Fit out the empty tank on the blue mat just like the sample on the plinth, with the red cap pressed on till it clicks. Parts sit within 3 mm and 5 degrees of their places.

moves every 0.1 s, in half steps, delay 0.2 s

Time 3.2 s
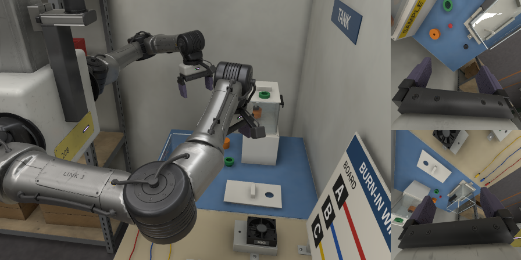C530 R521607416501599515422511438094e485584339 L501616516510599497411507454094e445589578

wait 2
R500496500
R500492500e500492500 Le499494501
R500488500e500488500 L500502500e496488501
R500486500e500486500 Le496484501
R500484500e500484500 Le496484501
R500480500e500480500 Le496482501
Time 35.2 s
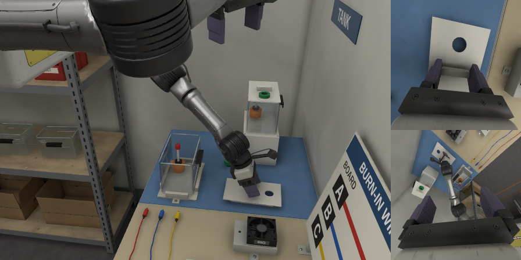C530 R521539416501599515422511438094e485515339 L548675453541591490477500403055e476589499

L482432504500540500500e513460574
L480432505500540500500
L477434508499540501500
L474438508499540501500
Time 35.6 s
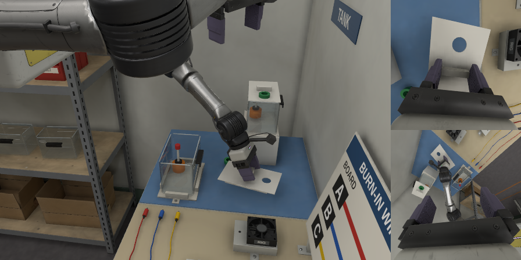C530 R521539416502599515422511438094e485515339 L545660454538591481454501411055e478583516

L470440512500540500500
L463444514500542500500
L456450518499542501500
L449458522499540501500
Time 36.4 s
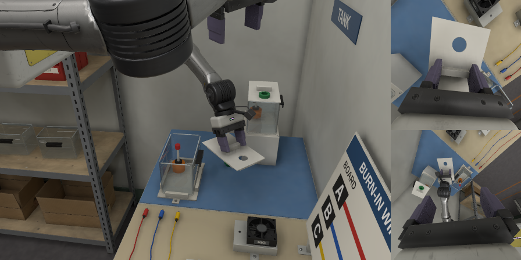C530 R521539416501599515422511438094e485515339 L528640461521591464413501450055e477568540

L436496529499540501500
L436498529499540501500
L435500530500540500500
L435502530500540500500
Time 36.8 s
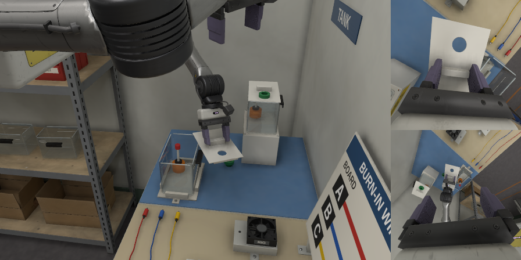C530 R521539416501599515422511438094e485515339 L516638466512591459404500473055e474562549

L435504530501538501500
L435504530501536501500
L439512529500528500500
L447520526499518501500
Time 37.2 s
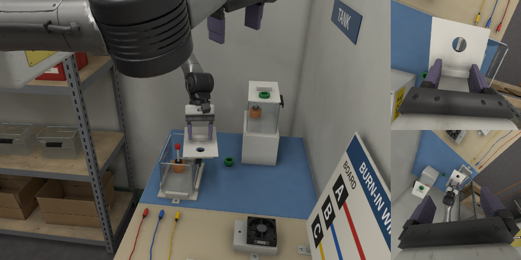C530 R521539416501599515422511438094e485515339 L501638473498591458400500505055e469558555

L469516514
L490504504500502500500
hold
hold
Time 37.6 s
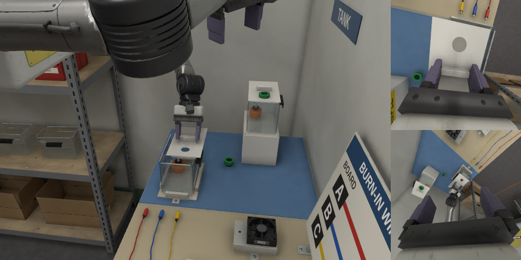C530 R520539416501599515422511438094e485515339 L492641477493590458401500516055e465557559

L490500498
L482502496
L475504494
L477504494
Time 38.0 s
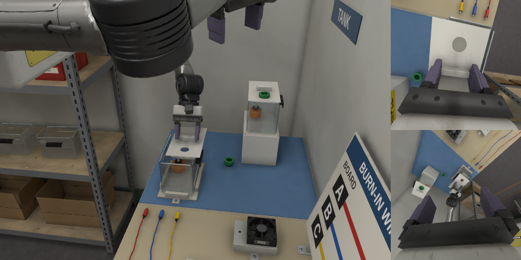C530 R521539416501599515422511438094e485515339 L491641477493591458401500516055e464557559

L482504496
L487506496e503500497
L493508498
L499508499
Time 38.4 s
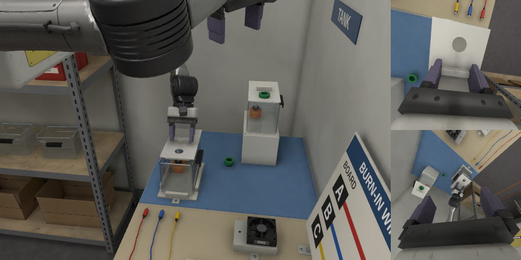C530 R521539416501599515422511438094e485515339 L486642476493591458401500516055e463558560

L499512501
L500512500
L500512500
L500510500
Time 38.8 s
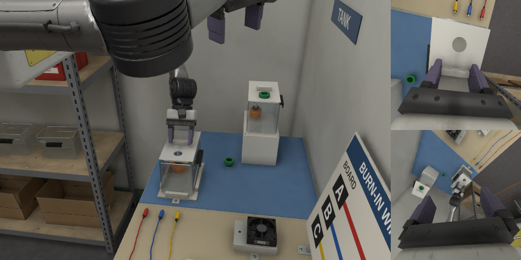C530 R521539416501599515422511438094e485515339 L486645476493591459401500516055e464558559

hold
hold
L500500500500500500515
hold
hold
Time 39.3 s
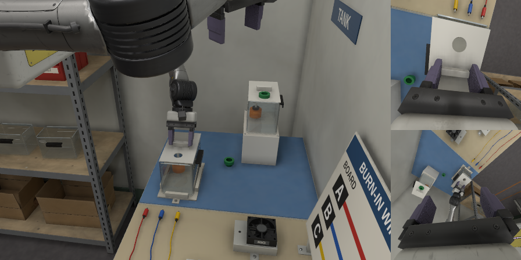C530 R521539416501599515422511438094e485515339 L486646476493591458401500516055e464559558

hold
hold
hold
hold
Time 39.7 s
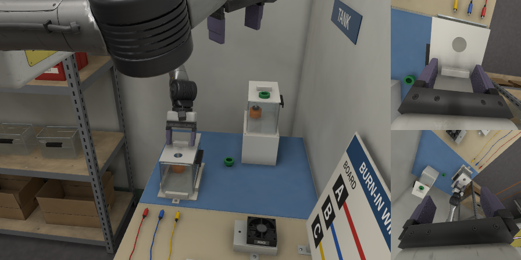C530 R521539416501599515422511438094e485515339 L486646476493591458401500516070e464559558

hold
L514476506497496500500
L531452515494490500488
L558450528489480500500
L576468535483472503500
L589484539482468501500
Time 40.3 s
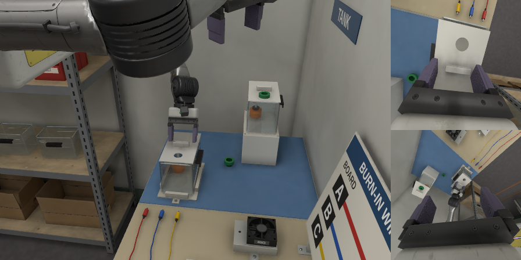C530 R521539416501599515422511438094e485515339 L489641477495590456401500513070e463556560

L593496541482466498500
L591512542480466497500
L586526539480466497500
L577544536482466496500
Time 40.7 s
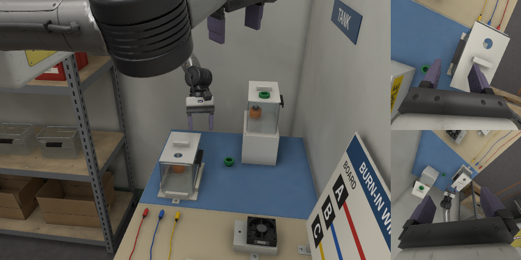C530 R521539416502599515422511438094e485515339 L506637485505584445400500491058e461553563

L569562531483466494500
L552578522482466493500
L539588515483466491500
L530594513483468491500
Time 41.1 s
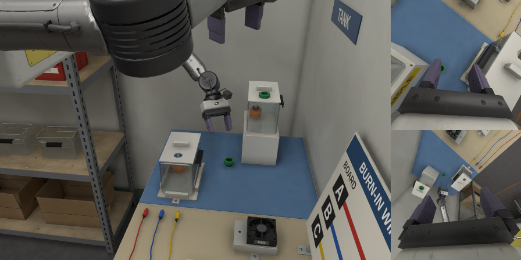C530 R521539416502599515422511438094e485515339 L523645492521575438405500467058e460561560

L525592512485470490500
L517584509490476493500
L507570504496486496500
L504540501
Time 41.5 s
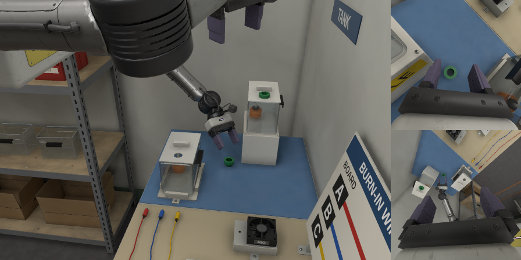C530 R521539416501599515422511438094e485515339 L531663496540565436415500447058e454581548

L500516500500498500500
hold
hold
hold
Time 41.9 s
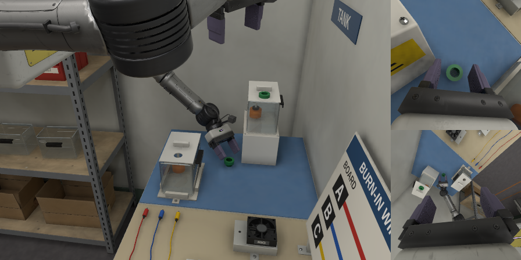C530 R521539416501599515422511438094e485515339 L532672496545563437419500442058e452589540

hold
L504516493
L507530487500500500473
L506526486
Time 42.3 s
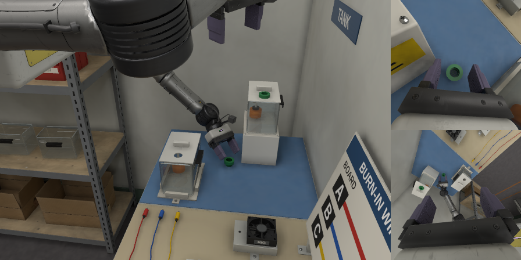C530 R521539416501599515422511438094e485515339 L532672496545563437419500441058e452589540

L503512494
hold
hold
hold
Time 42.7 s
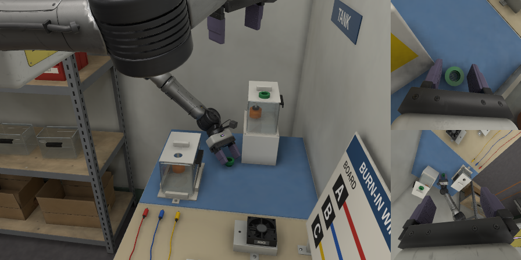C530 R521539416501599515422511438094e485515339 L533677494545563437419500441050e453592534

hold
hold
L500500500500500500492
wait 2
L499470499
L494436497
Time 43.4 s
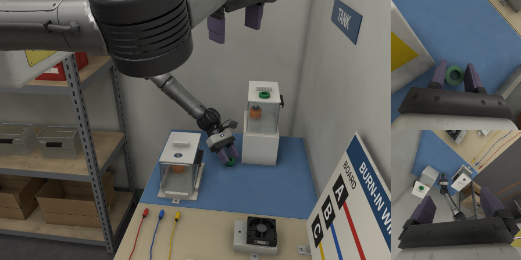C530 R521539416501599515422511438094e485515339 L533677494545563437419500441039e453592534

L489410497501498499500
L483400488499496499500
L478396480497496500500
L476396478499496501500
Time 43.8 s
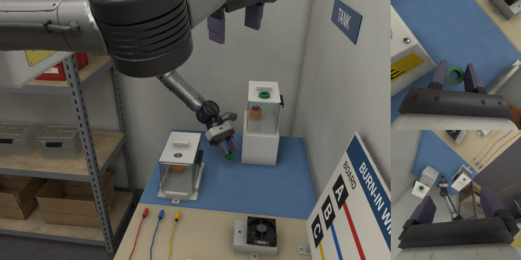C530 R521539416501599515422511438094e485515339 L532666494546563438420501441039e452584545

L476406481500496500500
L478416483
L468428476499498501500e545406520
L450440463499496501500e535426510
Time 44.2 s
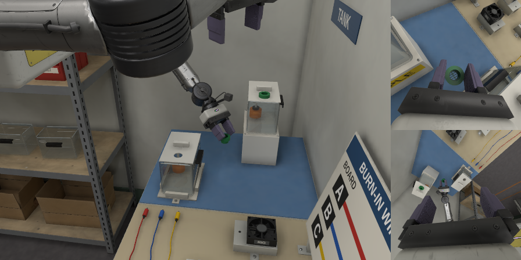C530 R521539416502599515422511438094e485515339 L527645490549563439422500438039e458563560

L429460450500494500500e527452502
L416480442e518484493
L412494438500496500500
L412502435500496500500
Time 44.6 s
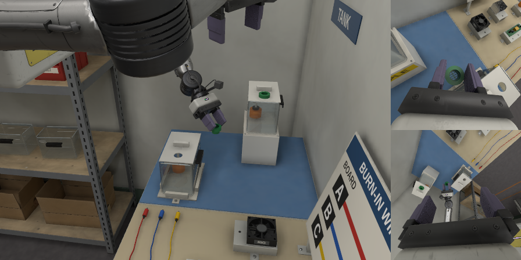C530 R521539416501599515422511438094e485515339 L516633483551563441424500435039e466547562

L412506435500496500500
L415512438500496500500
L426522447500496500500
L450536463
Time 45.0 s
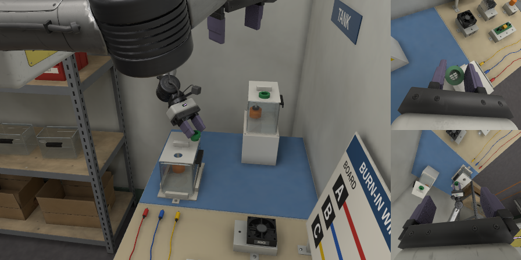C530 R521539416501599515422511438094e485515339 L498632470553563442426500433039e469551559

L473538478
L490524493
L496508499
hold
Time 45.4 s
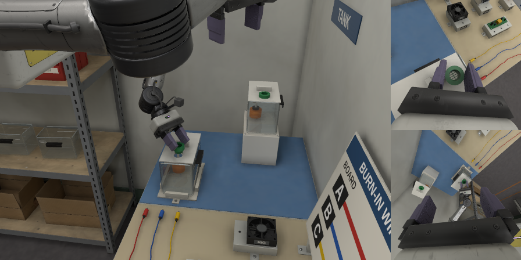C530 R521539416501599515422511438094e485515339 L487639461554563443427500431039e469561553

L500500500
L501502501
L500508503
L500512503
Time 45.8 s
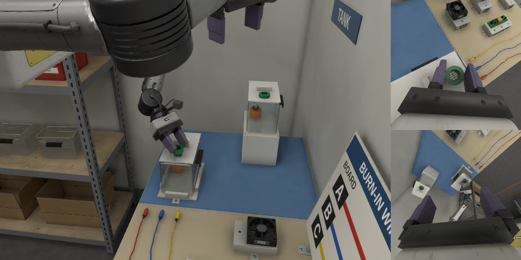C530 R521539416501599515422511438094e485515339 L486640461554563443427500432039e469562552

L500514503
L501514501
L500514500
L500512500500498500500
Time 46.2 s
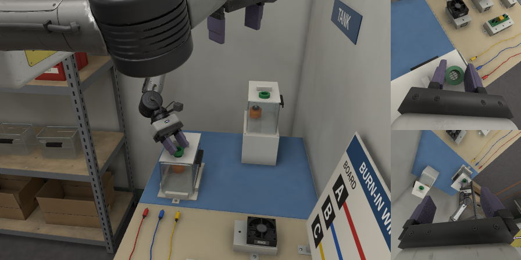C530 R521539416501599515422511438094e485515339 L486642462553563443427500432039e469563552

L500508500
hold
hold
L500500500500500500513
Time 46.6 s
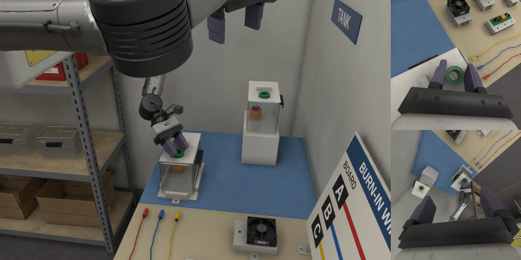C530 R521539416501599515422511438094e485515339 L486644462554563444428500431039e468565551

hold
hold
hold
hold
hold
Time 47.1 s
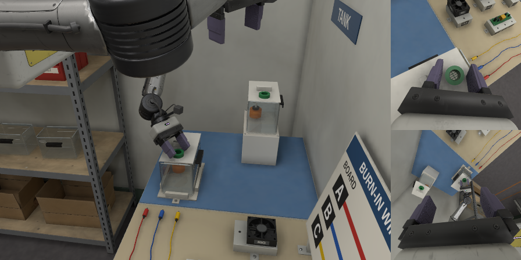C530 R521539416501599515422511438094e485515339 L486644462554563444428500431051e468565551

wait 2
L497474503
L491450508e504466518
L478436527
L463438542
L451440550
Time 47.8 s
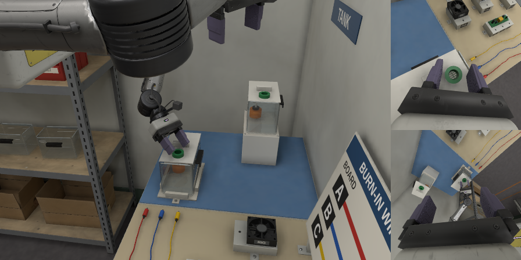C530 R521539416501599515422511438094e485515339 L485639462554563444428500431052e468561553

L451444550
L460452542
L470466532
L483482517
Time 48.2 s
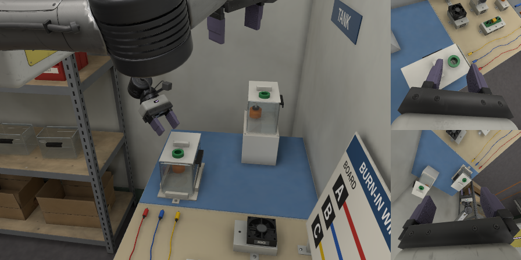C530 R521539416501599515422511438094e485515339 L477627472554563444428500431052e460551565

hold
hold
L500500500
L501502501500498500481
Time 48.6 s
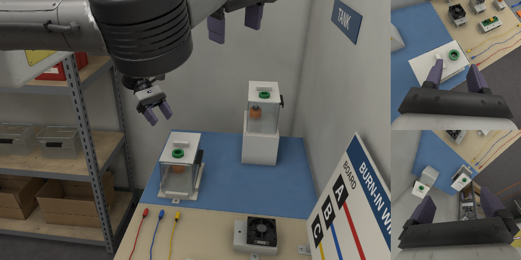C530 R521539416501599515422511438094e485515339 L472622476554563444428500431052e455547569

L510508502500490500500
L520518500500482500500
L525522500499472499500
L525524503499466499500
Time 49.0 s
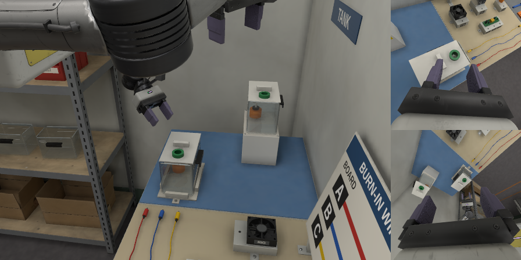C530 R521539416501599515422511438094e485515339 L473622477556563445430500429052e455548569

L524524502499464499500
L525524503499462499500
L525522503500462497500e519540468
L524522505501462499500
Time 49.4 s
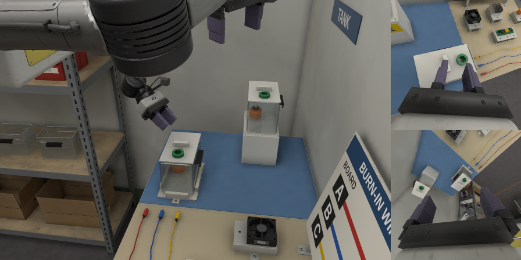C530 R521539416501599515422511438094e485515339 L478627477567562458447500415033e458555564

L523522503501464499500
L523526503500466500500
L524530502499476499500
L527532499499486499500
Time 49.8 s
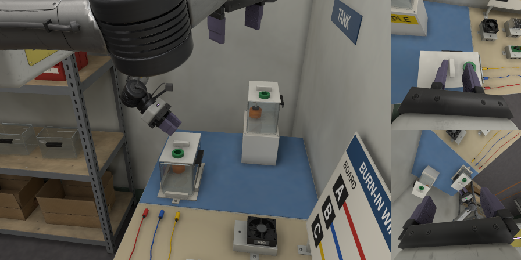C530 R521539416501599515422511438094e485515339 L484632478576561478472500404033e461563558

L518522499500494500500
hold
hold
hold
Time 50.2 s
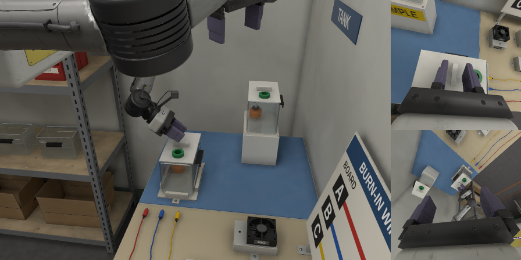C530 R521539416501599515422511438094e485515339 L488638477579560487484500401033e462568553

L503512500
L506524500
L507530499
L507524499500500500467
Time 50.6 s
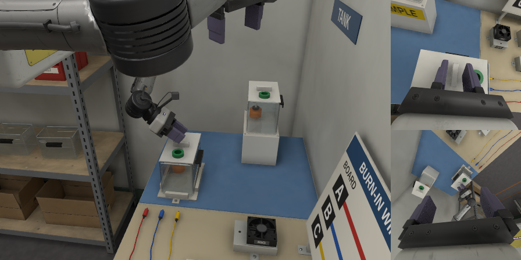C530 R521539416501599515422511438094e485515339 L489640478579560487484500401033e462569553

L506514500
L501506501
hold
hold
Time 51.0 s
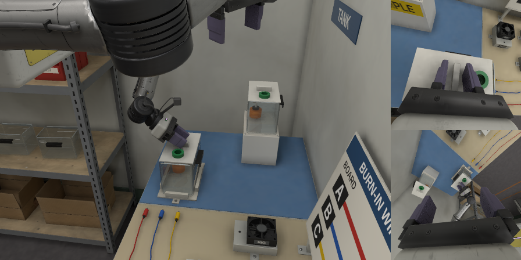C530 R521539416501599515422511438094e485515339 L490644478579560487484500401033e462571551

hold
hold
hold
hold
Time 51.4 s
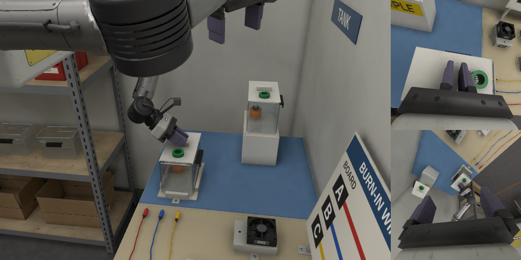C530 R521539416501599515422511438094e485515339 L490644478579560487484500401014e462571551

L500498497
L500496497
L499496493
L499498490
L499500490
L499502487
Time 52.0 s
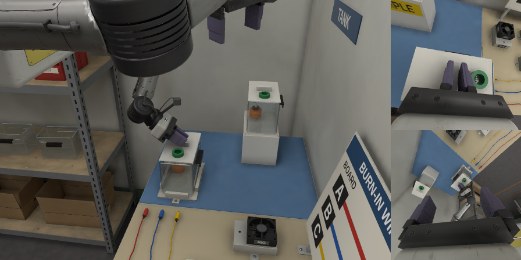C530 R521539416501599515422511438094e485515339 L490643477579560487484500401014e462571551

hold
L499504493
L499504493
L499504493497500500500
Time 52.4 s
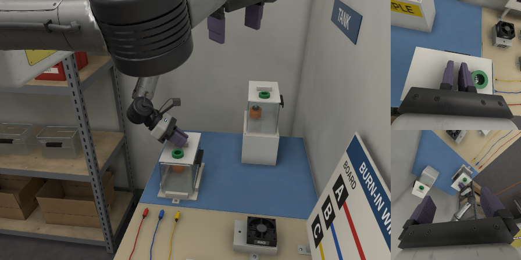C530 R521539417501599515422511438094e485515339 L490643476579560488484501401014e463572550

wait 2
L499504496
L500504500e506498500
L500502503
L501500504
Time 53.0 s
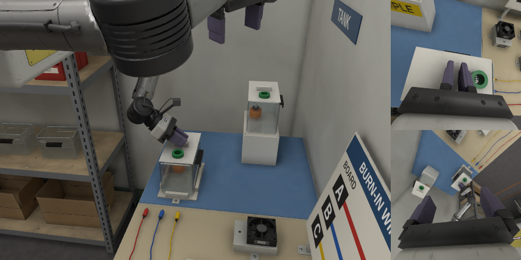C530 R521539417501599515422511438094e485515339 L490644476579560487484501401014e463572550

L501496504
L501492504
L500486503
L500486500
